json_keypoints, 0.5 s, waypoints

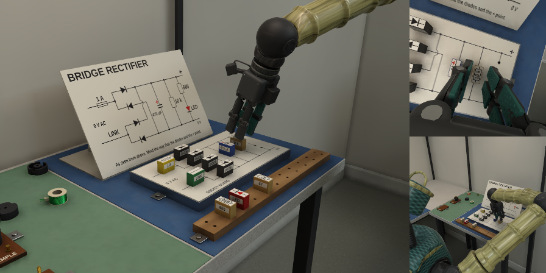R 754 -55 60, 34 -3 -94, -8 -100 0, 29. Camera 273 791 410, 53 -77 -36, -82 -58 2
{"arm": {"points": [713.3, -50.9, 172.7, 755.7, -30.1, 59.7, 751.8, -79.0, 59.9]}}

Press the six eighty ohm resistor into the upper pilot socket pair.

{"arm": {"points": [631.2, 108.1, 192.1, 676.1, 129.3, 80.1, 672.1, 80.3, 80.0]}}
